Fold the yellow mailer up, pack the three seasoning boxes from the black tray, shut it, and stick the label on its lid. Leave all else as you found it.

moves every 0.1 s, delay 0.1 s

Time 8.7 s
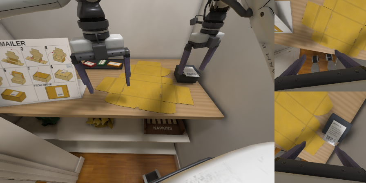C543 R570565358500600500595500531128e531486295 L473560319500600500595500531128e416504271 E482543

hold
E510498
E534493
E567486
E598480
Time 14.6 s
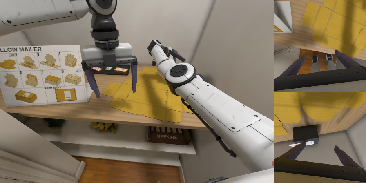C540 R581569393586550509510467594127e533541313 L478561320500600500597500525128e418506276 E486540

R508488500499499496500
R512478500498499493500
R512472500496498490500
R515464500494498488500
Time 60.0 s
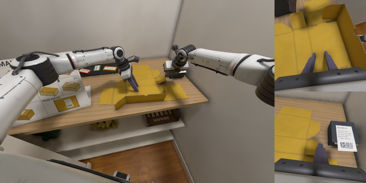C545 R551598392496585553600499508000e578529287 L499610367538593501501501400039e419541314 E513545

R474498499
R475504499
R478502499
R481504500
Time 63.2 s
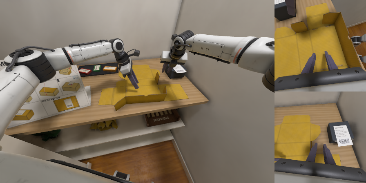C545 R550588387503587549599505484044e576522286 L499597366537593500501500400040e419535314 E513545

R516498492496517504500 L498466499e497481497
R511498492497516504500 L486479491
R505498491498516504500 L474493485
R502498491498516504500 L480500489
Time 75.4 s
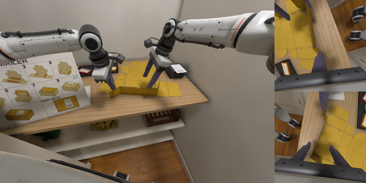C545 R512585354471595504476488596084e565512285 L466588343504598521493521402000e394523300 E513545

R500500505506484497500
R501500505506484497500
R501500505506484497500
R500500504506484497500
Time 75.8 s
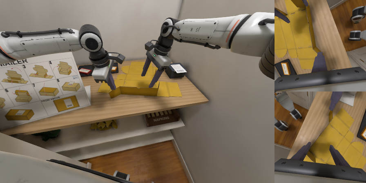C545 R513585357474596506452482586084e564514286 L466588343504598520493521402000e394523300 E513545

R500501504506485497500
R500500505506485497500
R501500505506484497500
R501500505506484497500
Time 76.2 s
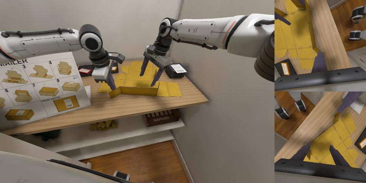C545 R513585359477597509432477570084e562514286 L466588344504598520493521402000e394523300 E513545

R500500505506485497500
R500500505506485497500
R500500505506484497500
R500500504506484497500
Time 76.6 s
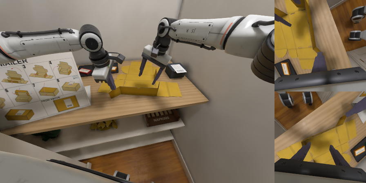C545 R513585361479597512416475549084e562515286 L466588344504598520493521402000e394523300 E513545

R501500504506484497500
R501500505506484497500
R500500505506485497500
R500500505506485497500
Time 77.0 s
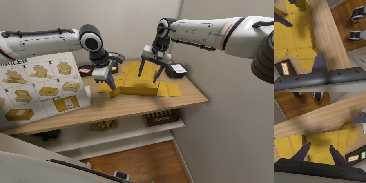C545 R513585363480597516406476524084e563515286 L466588344504598520493521402000e394523300 E513545

R500500505506484497500
R500500505506484497500
R500500505506485497500
R500500504506484497500
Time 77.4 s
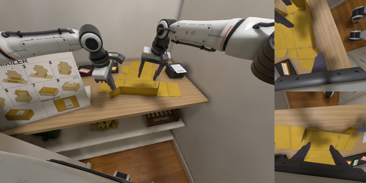C545 R513585365480596520402480498084e564515286 L466588343504598520493521402000e394523300 E513545

R500500504506484497500
R500500505506484497500
R499500505506484497500e500498500
R500500505506485497500e501498500
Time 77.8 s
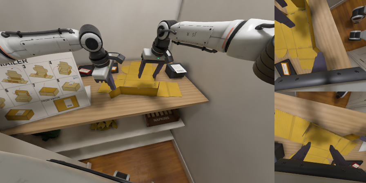C545 R513585367479595524405486472084e565515286 L466588344504598520493521402000e394523300 E513545

R500499505506485497500
R500500504505484497500
R499500504505484497500
R500500505506485497500
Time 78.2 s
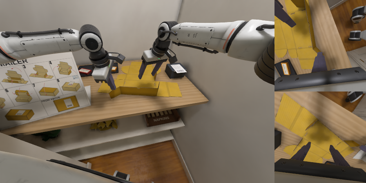C545 R513585369477594526414494449084e566516286 L466588344504598520493521402000e394523300 E513545

R500503504506486498500
R499522502503491499500
R500543501
R500552501
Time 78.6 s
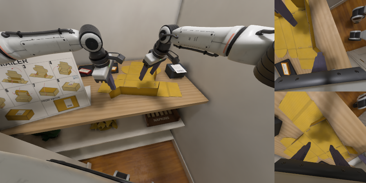C545 R512592370476593528424500435084e567522288 L466588344504598520493521402000e394523301 E513545

R500549501
R499534500 L500500500
R499518500
R499511501
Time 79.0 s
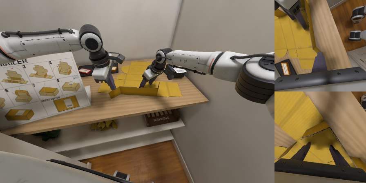C545 R512609371475593528424500435084e567530289 L466588344504598520493521402000e394523300 E513545

R499512501
hold
R500513501
hold
hold
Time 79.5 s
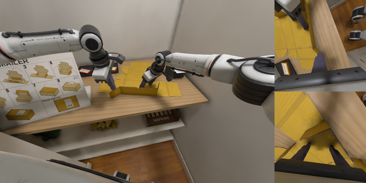C545 R512610371475593529424500435084e566531290 L466588344504598521493521402000e394523301 E513545

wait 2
L500502504
hold
L500502503
hold
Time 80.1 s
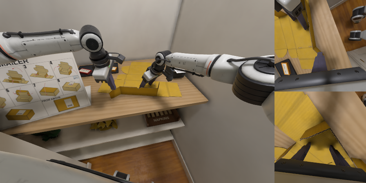C545 R512610371475593529424500435084e566531290 L466588344504598521493521402000e394524301 E513545

hold
L500515502
L500530502
L500535502e500511502
L500534502e501509502
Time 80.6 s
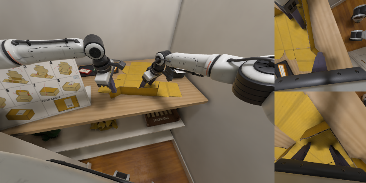C545 R512610371475593529424500435084e566531289 L466598345504598521493521402000e394527302 E513545

L500534502
L499532503
L492519509502500499500
L485507515504500498500
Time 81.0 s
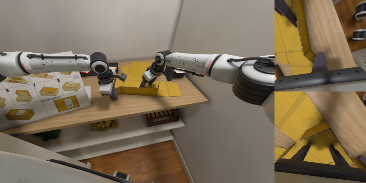C545 R512610371475593529424500435084e566531289 L465610346505597522493522403000e393532302 E513545

L484501520507500498500
L488500524510500498500
L493499524509499498500
L498497524506499499500
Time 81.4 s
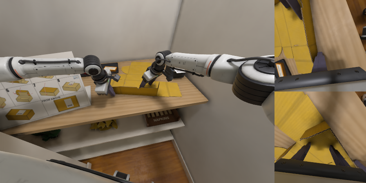C545 R512610371475593529424500435084e566531290 L459609355508594534494534406000e389533298 E513545

L503496525
L508497525502500500500e513496510
L513498523499500500500
L515498520495500500500
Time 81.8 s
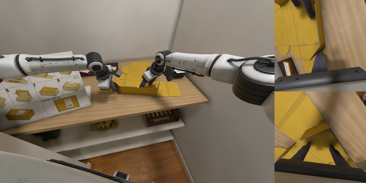C545 R512610372475592529424500435084e566531290 L462607365508593535494536407000e394532303 E513545

L516499514492501501500
L514500509491501502500
L513501507490500502500
L514501506489500502500
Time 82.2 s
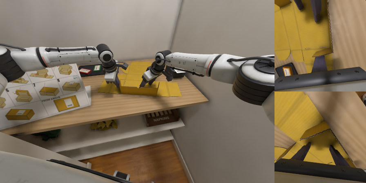C545 R512610372475592529424500435084e566531289 L469607369506597522493522403000e406532309 E513545

L519501503487500503500
L524500499485500504500
L525500495490501503500
L522500492
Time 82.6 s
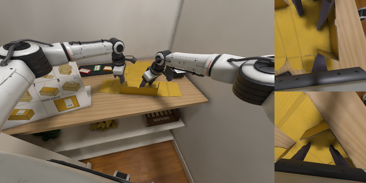C545 R512610371475592529424500435084e566531289 L478606368501600503492503400000e422532315 E513545

L515500490500500501500e507494501
L511501491
L507502495
L503502498
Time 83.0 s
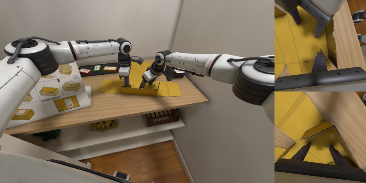C545 R512610372475592529424500435084e566531290 L483606364500600504492504400000e425531316 E513545

hold
L498502504
L489502512
L478502517
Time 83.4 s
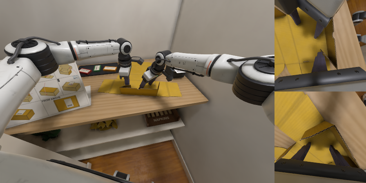C545 R512610372475592529424500435084e566531289 L481606365500600504492504400000e424531315 E513545

L468502514
L464499508
L475484503
L489468501e490484495
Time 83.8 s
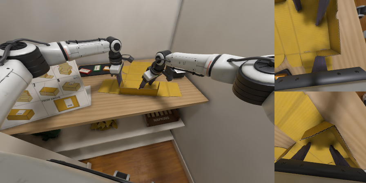C545 R513610372475593529424500435084e566531289 L468603369500600504492504400000e416531313 E513545

L495462500e496479496
L496464500
L497479500
hold
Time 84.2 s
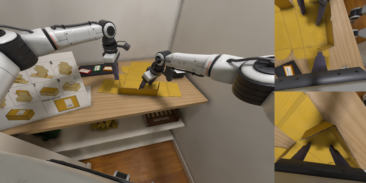C545 R512610372475592529424500435084e566531290 L466588368500600504492504400000e414524312 E513545

L500502502
hold
hold
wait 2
L501503502
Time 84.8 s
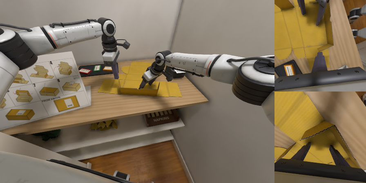C545 R512610372475592529424500435084e566531289 L466588368500600503492503400000e415524312 E513545

hold
L500502502
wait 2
L498496508502493497500
L497491515503485495500
